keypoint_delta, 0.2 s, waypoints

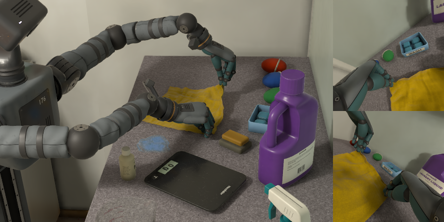R 69 862 1376, 33 90 28, 92 -37 10, 0, tips 14 45 125, 22 51 126, 4 49 125, -13 47 121, -28 49 109. L 144 806 1560, 4 100 0, -100 4 4, 0, tips 14 -41 126, 22 -50 125, 4 -48 126, -13 -47 121, -28 -49 110. Camera 879, -2 50 86, 100 5 0

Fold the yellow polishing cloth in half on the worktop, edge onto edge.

R506500498484504503503499505t501484500i500514500m499516500r499519501l498519501 L500500500t503478493i499510496m500505497r500499500l500500500
